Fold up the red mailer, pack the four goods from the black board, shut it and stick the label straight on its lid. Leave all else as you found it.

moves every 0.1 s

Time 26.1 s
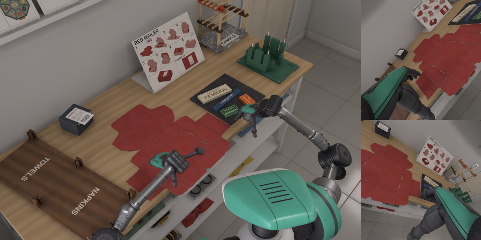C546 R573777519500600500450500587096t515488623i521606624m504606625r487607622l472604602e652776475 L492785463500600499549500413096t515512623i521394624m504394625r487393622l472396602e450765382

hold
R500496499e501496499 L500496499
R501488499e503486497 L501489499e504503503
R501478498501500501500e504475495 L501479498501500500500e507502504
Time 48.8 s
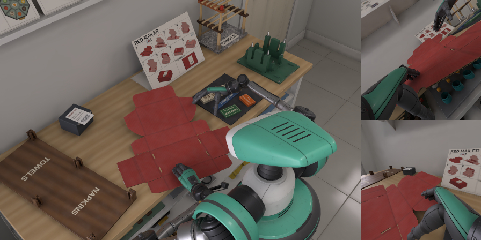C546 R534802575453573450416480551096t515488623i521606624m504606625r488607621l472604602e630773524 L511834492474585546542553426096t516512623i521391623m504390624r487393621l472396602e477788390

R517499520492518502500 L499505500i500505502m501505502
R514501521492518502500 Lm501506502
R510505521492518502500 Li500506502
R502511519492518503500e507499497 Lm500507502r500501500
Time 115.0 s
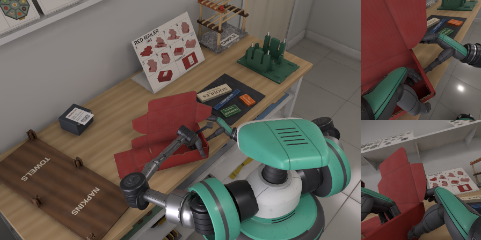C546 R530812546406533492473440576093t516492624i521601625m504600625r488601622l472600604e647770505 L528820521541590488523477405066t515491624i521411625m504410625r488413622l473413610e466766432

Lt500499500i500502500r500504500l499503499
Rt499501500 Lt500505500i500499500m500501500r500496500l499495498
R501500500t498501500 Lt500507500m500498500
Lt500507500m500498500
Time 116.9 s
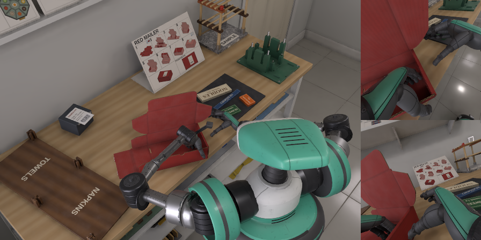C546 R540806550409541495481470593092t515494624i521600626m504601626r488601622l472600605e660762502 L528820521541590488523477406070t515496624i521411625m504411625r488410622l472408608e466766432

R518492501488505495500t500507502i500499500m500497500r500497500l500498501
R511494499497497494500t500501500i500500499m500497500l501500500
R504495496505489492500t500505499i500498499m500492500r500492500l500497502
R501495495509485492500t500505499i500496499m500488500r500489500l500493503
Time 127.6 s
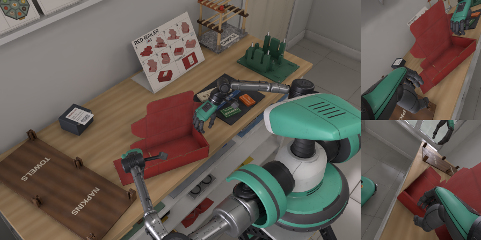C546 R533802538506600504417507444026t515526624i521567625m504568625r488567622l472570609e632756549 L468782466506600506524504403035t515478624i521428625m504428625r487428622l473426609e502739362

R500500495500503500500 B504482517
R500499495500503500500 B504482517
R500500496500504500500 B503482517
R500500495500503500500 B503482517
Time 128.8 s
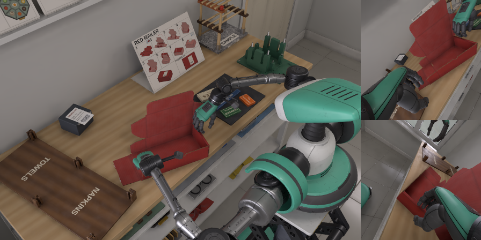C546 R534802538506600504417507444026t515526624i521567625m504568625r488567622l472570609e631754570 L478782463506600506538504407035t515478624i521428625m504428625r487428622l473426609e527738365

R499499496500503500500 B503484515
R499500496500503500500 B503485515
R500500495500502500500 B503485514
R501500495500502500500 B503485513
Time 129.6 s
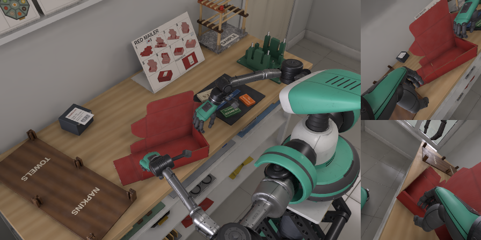C546 R533802538506600504417507445026t515526624i521567625m504568625r488567622l472570609e628754581 L484782463505600507545504411035t515478624i521428625m504428625r487428622l473426609e540738369

R500499495500502500500 B502488511
R500500496500502500500 B502489511
R500500497500502500500 B502489511
R500500498500502500500 B502490510
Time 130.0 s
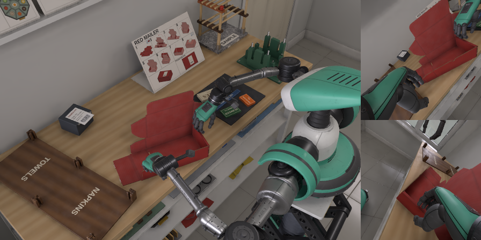C546 R533802538506600504417507444026t515526624i521567625m504568625r488567622l472570609e626754585 L487782462505600507548504412035t515478624i521428625m504428625r487428622l473426609e546738371

R500499497500502500500 B502490509
R500499497 B502491508
R500499497500501500500 B501492507
R500500498500502500500 B501493507
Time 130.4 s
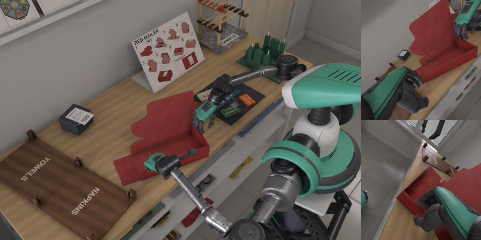C546 R533802538506600504418507444026t515526624i521567625m504568625r488567622l472570609e624754589 L488782462505600507550504414035t515478624i521428625m504428625r487428622l473426609e550738372

R500500498 B501493506
R500499498 B501494506
R500500499500501500500 B501495505
B501495504
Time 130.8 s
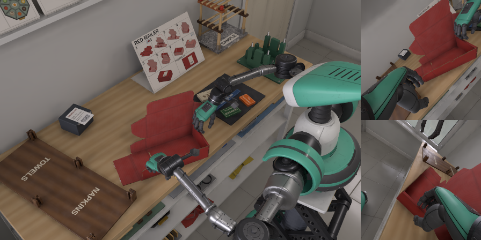C546 R533802538506600504417507444026t515526624i521567625m504568625r488567622l472570609e623754591 L490782462505600507552504414035t515478624i521428625m504428625r487428622l473426609e553738373

R500500499 B501496503
B501497503
R501499499500501500500
B500498501
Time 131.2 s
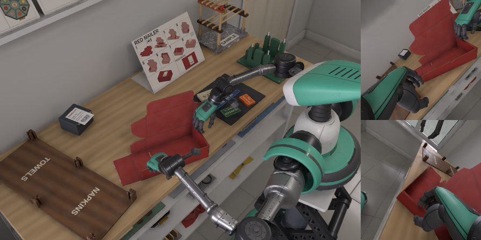C546 R533802538506600504417507444026t515526624i521567625m504568625r488567622l472570609e623754592 L490782462505600507552504415035t515478624i521428625m504428625r487428622l473426609e554738374

hold
hold
hold
hold
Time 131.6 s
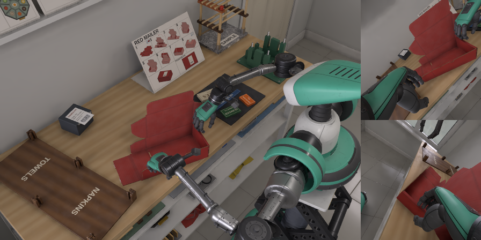C546 R534802538506600504417507444026t515526624i521567625m504568625r488567622l472570609e623754592 L491782463504600507552504415035t515478624i521428625m504428625r487428622l473426609e554738374

R496501494499504502500
R493503488498508504500
R492504484497510504500
R492507486497509504500t500501500i500497500m500497500r500497500l500497500
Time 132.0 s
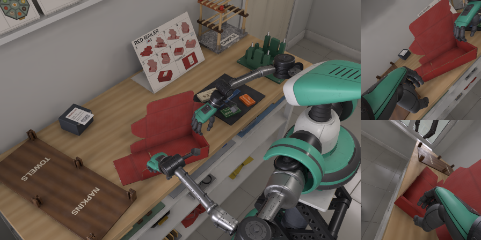C546 R531803534502600501412503452026t515526624i521567625m504568625r488567622l472570609e622755591 L491782462505600507552504415035t515478624i521428625m504428625r487428622l473426609e554738374

R494520492499506503500t500504500i500496500m500496500r500496500l500496500
R497533498i500495500m500495500r500495500l500495500
R500539502i500495500m500495500r500495500l500495500
R500536503t500503500i500495500m500495500r500495500l500494500
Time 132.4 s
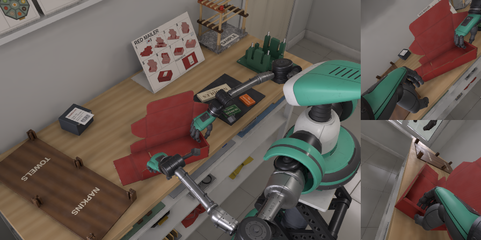C546 R529814532500600500410500457018t515530624i521562625m504563625r488562622l472565609e621761590 L490782462505600507552504415035t515478624i521428625m504428625r487428622l473426609e554738374

R500527501t500503500i500495500m500495500r500495500l500494500e501508498
R500517500t500503500i500495500m500495500r500494500l500494500
R500508500t500503500i500495500m500495500r500494500l500494500
R501503501500499500500t500504501i500498500m500495500r500494500l500494500
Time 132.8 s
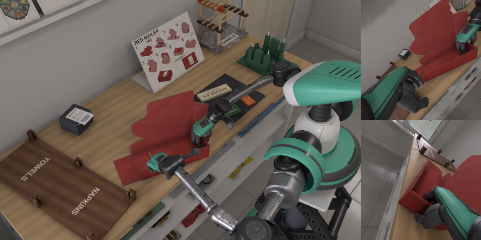C546 R529822533500600500410500457010t515532624i521557626m504557626r488557622l472558609e622764589 L490782462505600507552504415035t515478624i521428625m504428625r487428622l473426609e554739374

R502499504500496500500t500499501i500501500m500494500r500497500
R504498509500493500500t500506498i499496498m500498499r500498499l500496500
R504499512500490500500t502519492i499489496m501496497r500497498
R504499514500487500500t503531486i499483493m501494495r500495498
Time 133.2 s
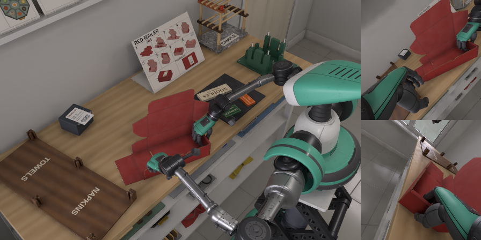C546 R530822536500600500414500449005t516534624i521555625m504554625r488553622l472552610e623763590 L490782462505600507552504415035t515478624i521428625m504428625r487428622l473426609e554739374

R505499514500485500500t503531485i499483492m501492495
R505499515500484500500t503530486i498481492m500491496l500499500
R504500516500484499500i497480491r501497499
R503500516500483499500t501530486
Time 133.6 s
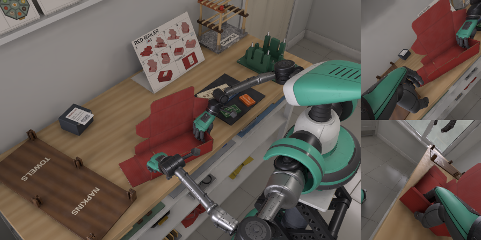C546 R532822541500600500426500433003t518536624i524555626m504553624r487550621l472551610e625763591 L490782462505600507552504415035t515478624i521428625m504428625r487428622l473426609e554738374

R502500515500482500500m501494497
R501500514500481500500
R500499513500481500500
R499499512500482500500
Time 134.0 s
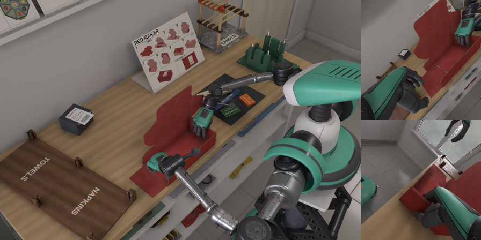C546 R533822548500600500448500414003t518535624i524554626m505552625r488550621l472551610e623764589 L490782463505600507552504415035t515478624i521428625m504428625r487428622l473426609e554738374

R499500511500483500500
R498500510500483499500t499531485
R498500508501484499500
R498499507501486500500
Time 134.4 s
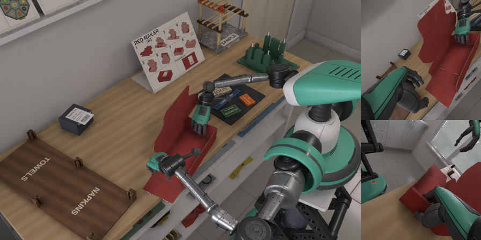C546 R532822552500600500470500405003t518535624i524555626m505552625r488550621l472551610e618765586 L490782463505600507552504415035t515478624i521428625m504428625r487428622l473426609e554738374

R498499505500488500500e488495493
R498499505500490500500
hold
Rt498531485i495479490
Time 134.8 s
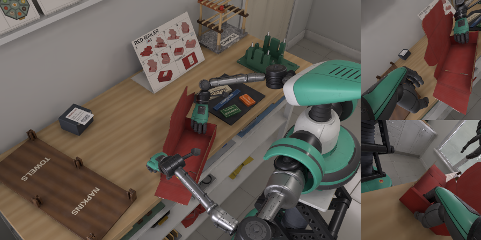C546 R531822554500600499483499401003t518535624i524555626m505552625r488550621l472551610e614764584 L490782462505600507552504415035t515478624i521428625m504428625r487428622l473426609e554738374

hold
R500500500
Rt498523491i497484493m500495498
R500501500t499508497i499495498m500498499r500499500
Rt500499500i500501500m500501500r500501500l500501500
R500501500t500499500i500502500l500502500
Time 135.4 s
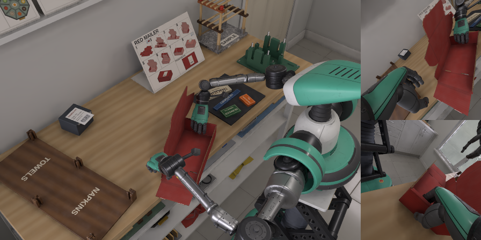C546 R531822554500600500483500401006t518533624i523556626m505553625r488551621l472551610e614764584 L490782462505600507552504415035t515478624i521428625m504428625r487428622l473426609e554738374

R500499500t500501500i500501500l500501500
R501489500t500500499m500501500r500501500l500501500
R500477500t500497500i500504500m500504500r500504500l500504500
R500470500t498493500i499510500m500510500r500507499l499512500
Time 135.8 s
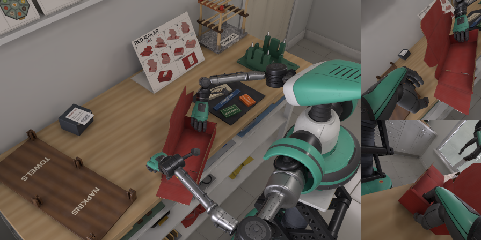C546 R531816554500600500483500401011t518531624i524558626m505556625r488553621l473554609e614762584 L490782463505600507552504415035t515478624i521428625m504428625r487428622l473426609e554738374

R500469499t497493500i499510499r500508500l500514500
R500470499500504500500t498497500i498505499r500509501l500510500
R499471499500508500500t499502500i498500500r500507501l501505500
R498473494500513500500e508487509
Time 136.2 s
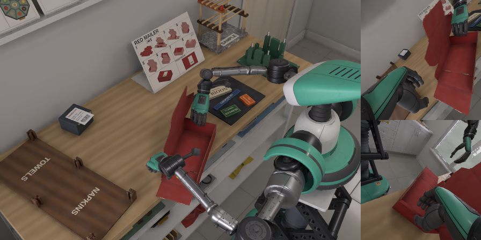C546 R531804553500600500476500403022t516528624i521565625m505564625r488563622l473566610e615758587 L490782462505600507552504415035t515478624i521428625m504428625r487428622l473426609e554738374

R496476487500518500500e509487509
R494485480500520500500
R492493475499520500500
R491499473499519500500
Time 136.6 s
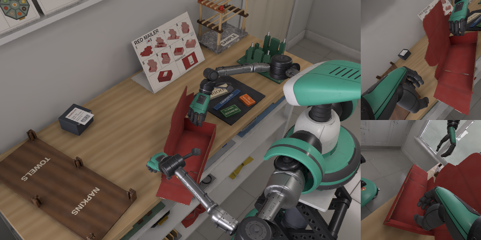C546 R528799545500600500450500414020t516529624i521564626m505564625r488564622l473567610e618754589 L491782462505600507552504415035t515478624i521428625m504428625r487428622l473426609e554738374

R491504474500520500500t499500500
R493513479500520500500
R496521485500519501500 L500502501
R499527493500516501500e503505501 L498516508503496498500
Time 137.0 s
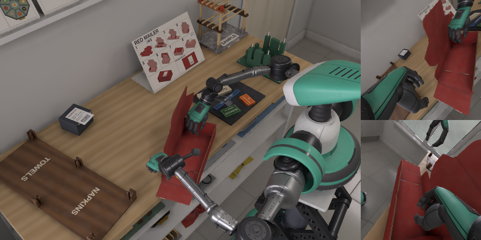C546 R525805537500600500428500431020t515529624i521564626m505564625r488564622l473567610e617755589 L490782463505600508553504415035t515478624i521428625m504428625r487428622l473426609e554739374

R500528498500511501500e504506501 L496532516507493496500
R500529500500506500500e502509499 L494540519509491495500
R500530500e501512497 L491542518509490496500
R500529500e500512497 L489542516508490496500
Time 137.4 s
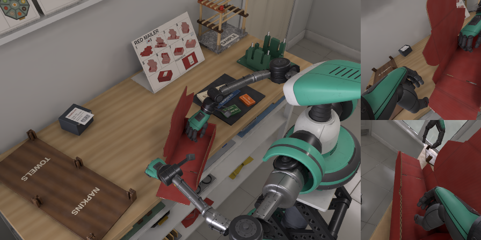C546 R525818537501600500423501437020t515529624i521564626m505564625r488564622l473567610e618758588 L488799471510597520564509424035t515478624i521428625m504428625r487428622l473426609e550742376

R500528500e500512497 L487541515508491496500
R500522500e500510497 L486541514509491496500
R500514500e500506498 L485540513509490496500
R500510501 L488533510509490496500
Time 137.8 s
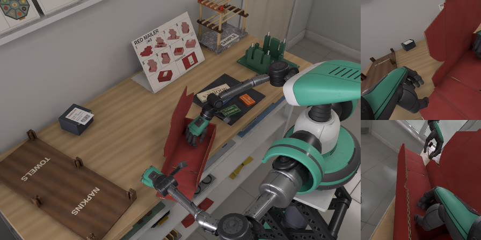C546 R525825536500600500423500437020t515529624i521564625m505564625r488564622l473567610e618762587 L482816477513593533574513434035t515478624i521428625m504428625r487428622l473426609e544748382

R501511501500500499500 L491524507508491496500
R500512502498500494500 L494513503505494498500
R499512502497500489500
R499512502496500486500
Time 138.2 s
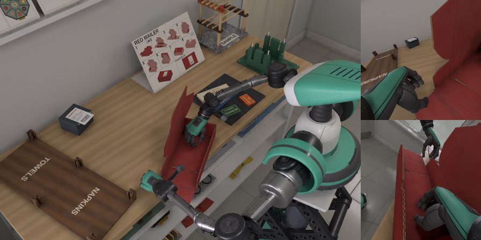C546 R524825536508600496423504436019t515528624i521562624m505562624r488564622l473567610e615763585 L481820479513591540579515440035t515478624i521428625m504428625r487428622l473426609e543751384

R500512503496500485500t501502500i500503501m499501501
R501512503496500485500t500501500m499503502
R502512503497500485500i500505501m499504503r499502501
R503512503498500489500m499505504
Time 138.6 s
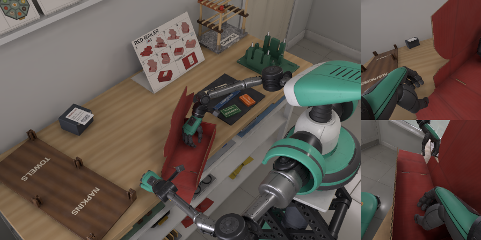C546 R523825536524597491425513436018t515530624i521564625m504561623r488563619l473567610e608763580 L481820478513591540579515440035t515478624i521428625m504428625r487428622l473426609e543751384

Ri501503501m499506504r499502502
Rm500507504
Rm500509505r500502503
Rm500509505r500503503
Ri500501500m500510505r500503504
Ri499499500m500511505r499504504 L499500502
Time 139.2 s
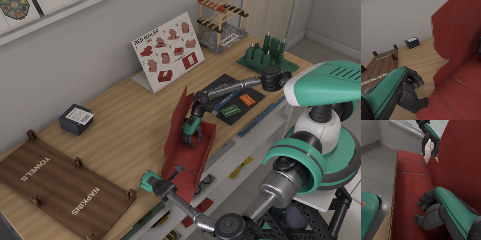C546 R523824536525596491425513436019t515530624i522566626m504561624r488563620l473567610e608763579 L481820479513591540579515440035t515478624i521428625m504428625r487428622l473426609e543751384

R506514503m500512505r499505504 L498500503
Ri500498499r499506504
Rm499513504
Rm499513504 L499501501
Rm499513504r498506504
Rm499513504
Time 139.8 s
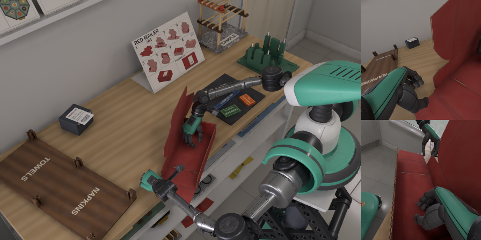C546 R523824536524597491425513436019t515530624i521564625m504562625r488564621l473567610e608763579 L481820479513591540579515440035t515478624i521428625m504428625r487428622l473426609e543751384

Rm499513504 Le502504499
Rm500513504 L498501501500500499500
Rm500513504r499507504 Le503508499
Le504509498
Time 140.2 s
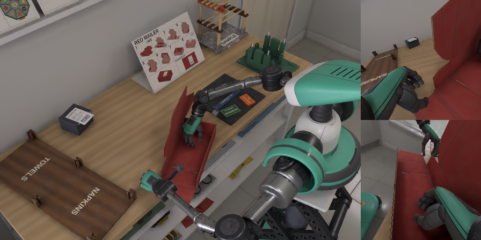C546 R523824536524597491425513436020t515530624i521564625m504564625r487564622l473567610e608763579 L480820479514590540579515440035t515478624i521428625m504428625r487428622l473426609e543753384

Rr499507503 Le505511498
Le505511498
Rr498508503 L499501501e505512499
Le506515499
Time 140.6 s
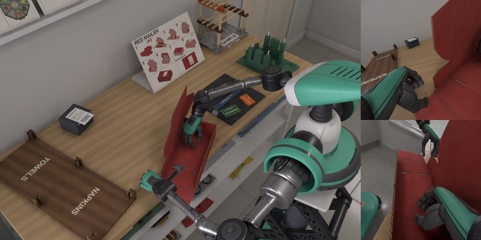C546 R523824536524597491425513436020t515530624i521564625m504565625r488564622l473567610e608763579 L481820479514591540579515440035t515478624i521428625m504428625r487428622l473426609e545758383

Le506517500
Le507520501
Le509523502
L499502501e510527504
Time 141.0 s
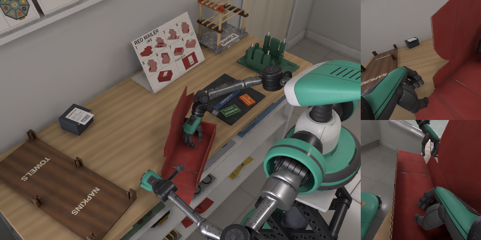C546 R523824536524597491424513436020t515530624i521564625m504565625r488564622l473567610e608763579 L481820479513590540579515440035t515478624i521428625m504428625r487428622l473426609e548766384

Rr498508503 Le512530506
Le513534510
Le514536514
Rr499509502 Le512530514
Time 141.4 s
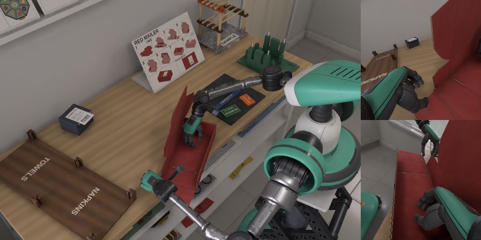C546 R524824536524597491424513436020t515530624i521564625m504565625r487564622l473567610e608763579 L481820479513590540579515440035t515478624i521428625m504428625r487428622l473426609e554780387

Rm500511503 L498502501
hold
Rm499510504
Rr498508503
hold
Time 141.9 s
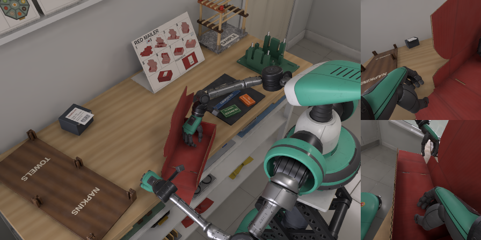C546 R524824536525596491424513436020t515530624i521564625m504566625r488565621l473567610e608763579 L480820479513591540579515440035t515478624i521428625m504428625r487428622l473426609e555784389

R504515502m499509505 L502502508
R504513502r498508504 L507505519500499499500
L511508526
L512508529500499500500
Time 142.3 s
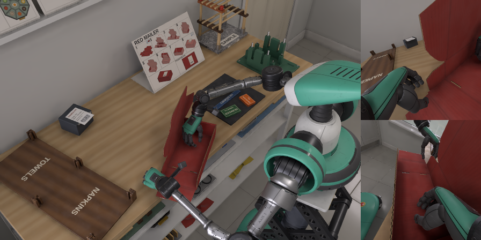C546 R524824536525596491424513436020t515530624i521564625m504565626r487565622l473567610e608763579 L483821485513590541579515441035t515478624i521428625m504428625r487428622l473426609e555786391

Rr499509503 L515506520
Rm500508504 L519503508
L523502498499499499500
L526501496499497498500
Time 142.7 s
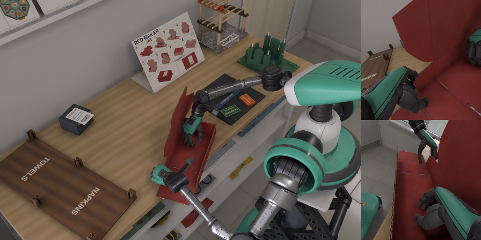C546 R524824536525596491424513436020t515530624i521564625m504565626r487565622l473567610e608763579 L492823489513591540580515442035t515478624i521428625m504428625r487428622l473426609e558787390

L527500501499495498500
L529500507499494497500
Rm500507503 L529501514500493498500i500503500
R504514502500500496500 L528502521501491499500
